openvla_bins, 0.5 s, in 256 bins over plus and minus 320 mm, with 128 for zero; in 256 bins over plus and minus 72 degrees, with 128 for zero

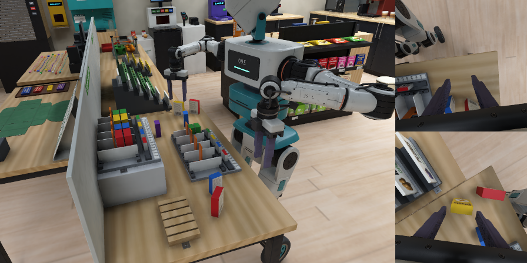R -115 -194 1580, 3 87 48, 93 16 -34, 76. L 223 95 936, 2 88 48, 31 45 -84, 54. Base. Camera 706, -3 -87 -49

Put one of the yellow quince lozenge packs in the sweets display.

128 139 134 128 128 128 151 128 128 128 128 128 128 107 128 128 128
